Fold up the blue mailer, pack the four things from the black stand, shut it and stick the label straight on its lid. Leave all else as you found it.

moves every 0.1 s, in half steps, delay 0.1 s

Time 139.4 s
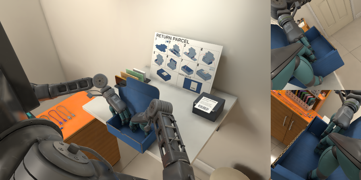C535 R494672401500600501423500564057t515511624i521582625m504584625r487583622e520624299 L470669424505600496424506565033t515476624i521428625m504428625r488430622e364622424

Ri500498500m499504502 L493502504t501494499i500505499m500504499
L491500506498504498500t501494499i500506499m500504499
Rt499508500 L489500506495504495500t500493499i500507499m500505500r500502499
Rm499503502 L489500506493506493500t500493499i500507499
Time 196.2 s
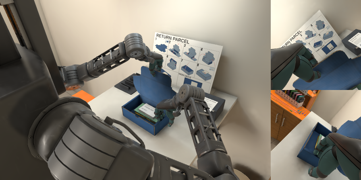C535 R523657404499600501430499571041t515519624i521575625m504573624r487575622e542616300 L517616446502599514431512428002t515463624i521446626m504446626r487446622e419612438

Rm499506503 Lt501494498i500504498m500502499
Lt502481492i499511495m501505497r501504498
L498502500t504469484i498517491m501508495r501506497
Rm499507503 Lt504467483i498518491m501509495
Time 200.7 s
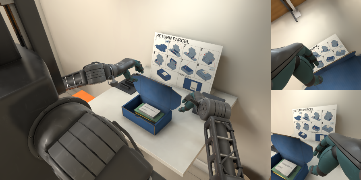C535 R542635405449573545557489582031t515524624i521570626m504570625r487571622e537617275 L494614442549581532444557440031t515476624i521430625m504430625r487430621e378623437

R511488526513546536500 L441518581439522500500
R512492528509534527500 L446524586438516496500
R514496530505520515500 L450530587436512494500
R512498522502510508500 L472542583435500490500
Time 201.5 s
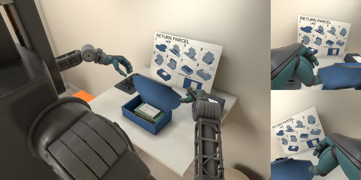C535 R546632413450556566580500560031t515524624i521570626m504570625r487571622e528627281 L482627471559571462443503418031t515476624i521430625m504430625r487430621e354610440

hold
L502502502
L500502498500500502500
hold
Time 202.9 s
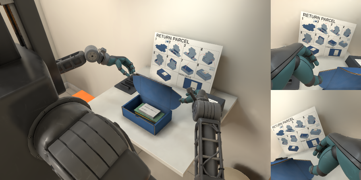C535 R546632414450556566580500560031t515524624i521570626m504570625r487570622e528627281 L485629472560570461445500416030t515476624i521430625m504430625r487430621e358613440

R480520531500496500500t500502500i500497500m500497500r500498500 L524526487t500498500i500502500m500502500r500502500
R481518528t500504499i500497499m500499499 L522524486500502500500t500497500m500501500
R486516523502498500500t500503500i500497500m500496500r500495500 L518520488t500498501i500502501m500504501r500504500
R490510512i500496500m500495500r500494500 L511512494t500497500i500504500m500505500r500505500
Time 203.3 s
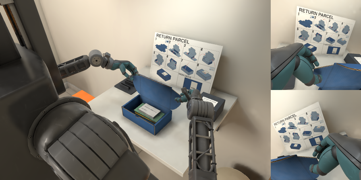C535 R541636420448556565578500562024t515528624i521566625m504568625r487568622e526630287 L490634469560570460444500417025t515473624i521433625m504432625r487432621e362616439

Rt500502501m500496501r500494500 Lt500496500i500505500m500505500
R500500500t500503500i500496500m500495500r500494500 Lt500495500i500506500m500506500r500505500
Rt500503500i500496500m500495500r500494500 Li500505500m500505500r500505500
Rt500505500i500496500m500494500r500494500 Lt500496500i500506500m500506500r500505500
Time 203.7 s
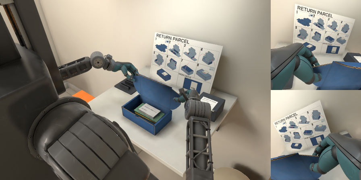C535 R540637421448555565578500562017t515531624i521562625m504563626r487561622e525630288 L491636469560570460444500417016t515469624i521438626m504438626r487437621e363617439

Ri500496500m500495500r500494500 Lt500496500i500506500m500506500r500505500
Rt500504500i500495500m500495500r500494500 Lt500495500i500506500m500506500r500505500
Rt500505500i500495500m500495500 Lt500495500i500506500m500506500r500505500
Rt500505500i500495500m500495500r500498499 Lt500498500m500502500r500506500
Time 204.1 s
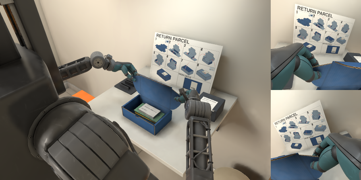C535 R540637421448555565578500562006t515536624i521557625m504556626r487554622e525631288 L491636469560570460444500417004t515464625i521445626m504446626r487444622e363617439

Rt500500499i500495500m500496500 Lt500495498i500503498m500502498r500507500
Rt500505498i500498499m500499499r500497499 Lt501490496i499504497m500502497r501502499
Rt501510496i500497498m500499498r501498499 Lt501486495i499505497m500503498r501502499
Rt501514495i500496497m500498498 Lr501502499
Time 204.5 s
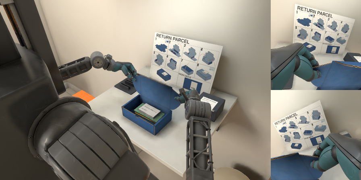C535 R540637421448555565578499562001t515536624i521552626m504552626r487552622e525630288 L491636469559570460444500417000t515463625i521449625m504448625r487449622e363617439

Rr501498499 Lr500502499
Rt501512496i499494497m500496498 L500500500i500506498
R500500500498502500500t501511497i499494498r500498499 L500500498500498500500
R495500495498514500500 L495502495500488500500
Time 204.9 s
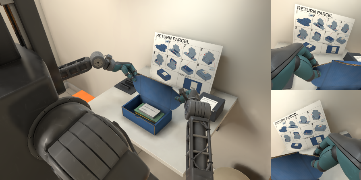C535 R540637422448555565578500562000t515539624i521553625m504553625r488552622e525631288 L491636469559570460444500417000t515462624i520448625m504448625r487448622e363617439

R488502492500526500500 L492502489500474500500
R483504487500536502500 L489502484500464500500
R481504487500542502500 L488504482500458500500
R481504487500544500500 L490504482500456500500
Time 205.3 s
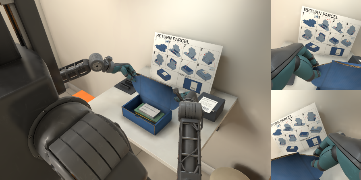C535 R539637420459555572587500550000t515539624i521553625m504553625r487553622e516636288 L490636467565570469457500410000t515462624i521448625m504448625r487447622e362621434

R479506488498544500500e390538524 L492504479500456500500
R479508488498544500500e411526522 L491504477498456500500
R478508490498546500500e434516519 L493506477498456500500i500504499r501505498
R478508492500546500500e452510518 L495506476500456500500
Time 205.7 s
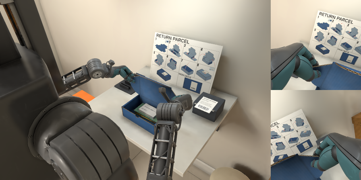C535 R536637419482555581598500522000t515539624i521552625m504553625r487555622e496643292 L488636465571569490486501401000t515462624i521449625m503447625r487446622e366631423

R476508494500544502500i500497498r501495498e465508521 L497506476500456500500e545536450
R475508495500542502500e478504525 L499506474500458500500e550532453
R473508497500540500500e491502528 L501506473500460500500e550528455
R470508502500532500500e503500526 L506506470500470500500
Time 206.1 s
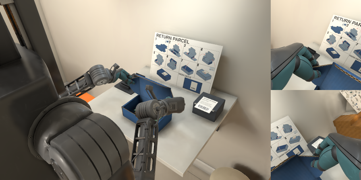C535 R533637417508555583600499491000t515538624i521552624m504553625r488555622e489645296 L487636461571569512516501401000t515462624i521449625m503447625r487446622e374638413

R464508505500522500500e511498522 L510506466500480500500
R459510510500510500500e515498515 L515508460500490498500
R458514512502504500500e520496510 L516512456502496498500
R460520506504502497500t500510496i499493498r499500500e526496497 L508518458503500495500t500490496i499507497r501500500
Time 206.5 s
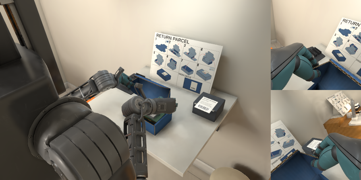C535 R527638418522554581597499474000t516540624i521554625m504553625r488551621e490645300 L488636456569568524532501405000t516461624i522446626m504448625r487449621e380641406

R464526495505500495500e515498483 L499524462505502495500
R467534486507496493500t498509496r500501500e502500469 L489532465507502495500
R468540482507496495500 L485538466507504495500t497491497i499512496m501502499
R473544479507496495500e482502461 L484544471507504493500
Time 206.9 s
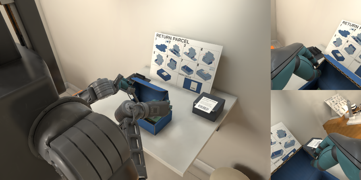C535 R522640416526548583596495472001t517540624i521557626m503554625r487551621e493644297 L487639450571564529534505406000t517460623i521442627m504448625r488450621e376642402

R476544482507496495500e482500463 L483546475505504493500
R482546483507496493500 L484546479505504493500
R487542486505496493500 L489542484505504495500
R491528494 L496530491504504497500
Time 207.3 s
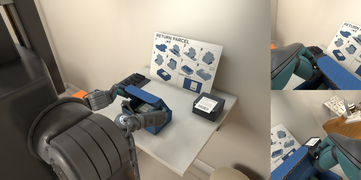C535 R518647412529542586596492472001t515540623i521557626m503554625r488551621e490644289 L483646446575557532534508406000t516460624i522442627m504447625r488450621e367642398

R492514500500498500500 L501516494
hold
hold
Rt499509498m501495498
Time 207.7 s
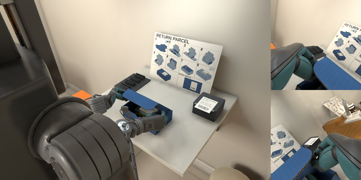C535 R517650410530539587595490472001t515540624i521557626m504554625r488551621e490644287 L482649445576555533534509406000t515461624i521443627m504447625r488450621e364641397

Lt500494498i499508498m500501500
Lt500499500i500502500
Lt500502500i500499500m500499500r500498500
Lt500504500i500497500m500496500r500496500
Ri499489496 Lt499507500i500491500m500491500r500490500
Lt499510500i500490498m500488500r500488501
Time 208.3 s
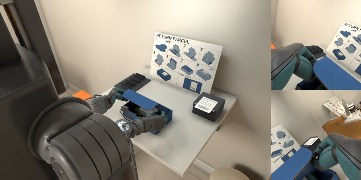C535 R517650410530539587595490472001t515540624i521557626m504554626r488551621e490644287 L482649445576555533534509406005t516463624i522440627m504446625r488448621e364641397

Ri499488495 Lt500507500i499492497r499489501
R496506503 Lt500504500i499496497
Li500501500
Li500503501r500499500
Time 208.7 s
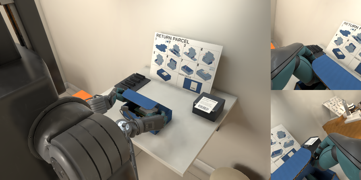C535 R517650411529539587596491472000t515539624i520556625m504554626r488551621e490644287 L482649444576556532533509406024t515471624i521431624m504434625r488435622e365641397

Lr500499500
Li500502500
hold
Li500501500
L493500495t500501500r500499500
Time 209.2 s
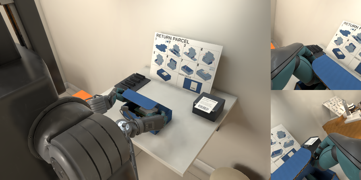C535 R517650411529539587596491472000t515539624i520556625m504553626r488551621e490644287 L482649445576556532533509406023t515472624i521433625m504434626r488434622e365641397

L476496482
L460494473t500502500i500499500m500499500r500498500
L452494483r500499500e453484497
L450494506t500503500i500497500m500497500r500498500e449478512
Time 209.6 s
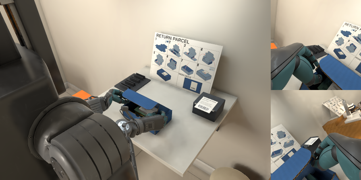C535 R517650411529539587596491472000t515539624i520556625m504553626r488551621e490644287 L477649441576556532533509406025t515473624i521433625m504433626r487432622e360640395

L451492532501504504500t500502500e447470529
L460486545500512510500t500503500i500496500m500496500r500497500e448464547
L482474544500530522500r500497500e463456581
L508462539501548535500t500504500i500496500m500496500r500496500e480444614
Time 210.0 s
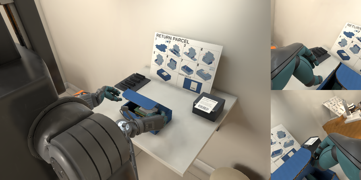C535 R517650411529540587596491472000t515539624i520556625m504553626r488551621e490644287 L468646447575560528527510404031t515476624i521430625m504430626r487430622e350634401

L524456540501560545500r500497500e498430633
L530454541499564549500t500505500i500496500m500496500r500496500e515420636
Rt501509496i500489496 L532454539499566549500r500497500e529418625
L532454537499566549500t501505500i500495500m500495500r500495500
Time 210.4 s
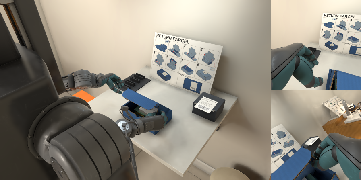C535 R517650411529540587596491472000t515539624i520556625m504553626r488551621e490644287 L473638454559581500482512402040t514480624i521426626m504426626r487425622e349621425

L531454533499566549500i500497500
L535456524499560547500t500504500i500496500m500496500r500496500
L538464497498548543500t500503500
L544472463498536541500t500504500i500496500m500497500r500497500
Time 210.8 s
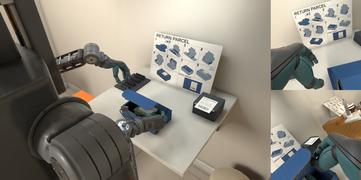C535 R517650411529540587596491472000t515539624i521555625m504553625r488551621e490644287 L478630459524595481441499419049t515485624i521421626m504421626r487421622e360609444

L548482425499522539500
Rt500506498i500494498m500498499 L554488402499512539500t500503500i500497500m500497500r500497500
Rt500501500i500498500m500499500 L554494393501506536500
Rt500498500i500502500m500502500r500502500 L552500404502504532500r500498500
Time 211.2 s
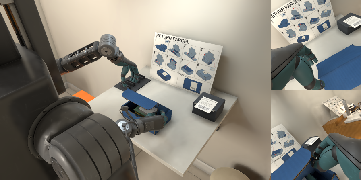C535 R517650411529540587596491472001t516538624i521555625m504553625r488551621e490644287 L487627443495598479433481428056t515489624i521418626m504418626r487418622e385609449

Rt500497500i500503500m500504500r500504500 L543512426502502520500t500501500
Rt500494500i500507500m500510500r500510500 L534524446500502510500
Rt499491500i500510499m500511500r500512501 L529534462
R495500495i500509499m500509500r500510501 L524534467
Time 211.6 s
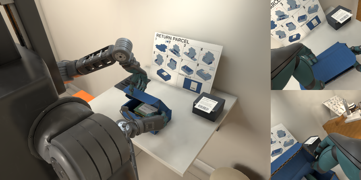C535 R517651411529540587596491473012t516534624i521561626m504559625r488558621e490644287 L495629429482596480435473429058t515490624i521417625m504416626r487416622e405609446

R485496474i500505500m500505500r500506501 L514522479
R477494458t500497501m500503500r500504500
R486494450
R504494456
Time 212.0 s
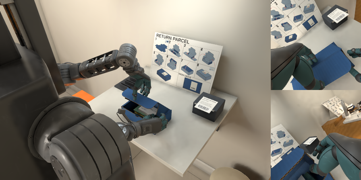C535 R514650405528540587596491473025t515527624i521568625m504567625r488567621e489644283 L498633426482596480435473429059t515490624i521417625m504416626r487416622e408611444

R509496474 L500502500m500502499
hold
hold
hold
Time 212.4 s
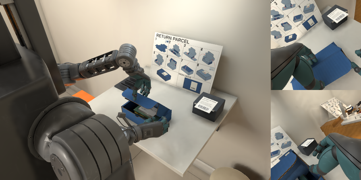C535 R515649401528540587596491473026t515526625i521568625m504567625r488568621e490642277 L498633426482596480435473429058t515490624i521417625m504416625r487416622e408611444

R524498479496494499500t500498499i500502500m500502500r500502500e531488473
R546494462491486494500t500496499i500504500m500504500r500504500e561472447 Lm500502500e501494504
R554490463475468487500e594452437
R543488481463450479500t500495500i500504500m500504500r500505500e617436444 Lm500502501
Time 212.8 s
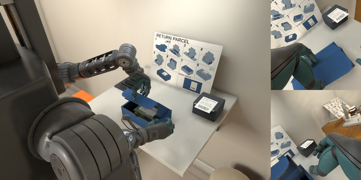C535 R520649396524544587597487480031t515524624i521570625m504570625r488570621e496640272 L498633426482596480435473429058t515490624i521417625m504417625r487416622e408611444

R537484493454440474500e634420455
R536484495452438475500t500496500i500504500m500504500r500504500e637406469
R534484495452438475500e631392482
R532486496452436475500t500496500i500504500m500504500r500504500e621384493 Lm499500500
